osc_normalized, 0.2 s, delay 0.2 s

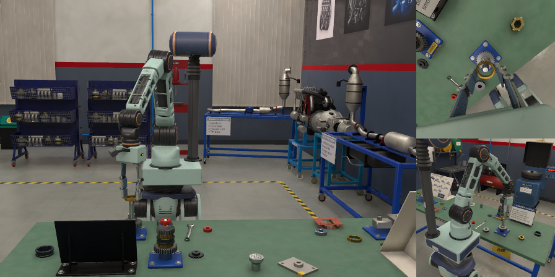R 438 -126 165, 0 0 -100, -51 -86 0, 50. Base. Camera 2015 1 628, -98 10 -16, 10 100 2

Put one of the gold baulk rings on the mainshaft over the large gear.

[-0.005, 0.001, -0.157, 0.000, 0.000, 0.000, 0.40, 0.000, 0.000, 0.000]
